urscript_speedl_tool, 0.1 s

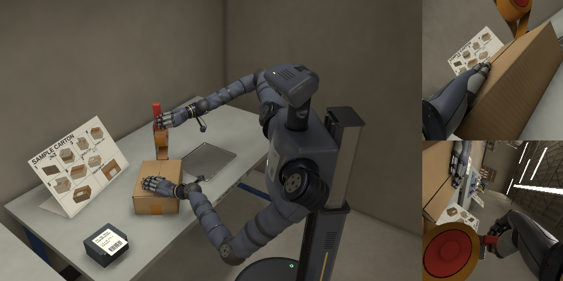R -252 807 1401, -96 28 7, -14 -23 -96, 16, tips 6 23 124, 20 51 123, 5 57 125, -12 61 122, -27 64 110. L -238 1041 1181, -39 88 27, 74 47 -48, 28, tips 49 -105 74, 27 -143 97, 4 -154 101, -17 -145 97, -39 -122 85. Base. Camera 1088, -1 54 84, 100 2 0

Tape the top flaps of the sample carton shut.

speedl(in_tool([0.000, 0.000, 0.000, 0.00, 0.00, 0.00]), a=5) # right
rq_move(252) # right
set_thumb([0.000, 0.000, 0.000]) # right
set_index([0.000, 0.000, 0.000]) # right
set_middle([0.000, 0.000, 0.000]) # right
set_ring([0.000, 0.000, 0.000]) # right
set_little([-0.015, -0.002, 0.001]) # right
speedl(in_tool([0.000, 0.000, 0.000, 0.00, 0.00, 0.00]), a=5) # left
rq_move(184) # left
set_thumb([0.000, 0.000, 0.000]) # left
set_index([0.000, 0.000, 0.000]) # left
set_middle([0.000, 0.000, 0.000]) # left
set_ring([0.000, 0.000, 0.000]) # left
set_little([0.000, 0.000, 0.000]) # left
set_base([0.000, 0.000, 0.00])
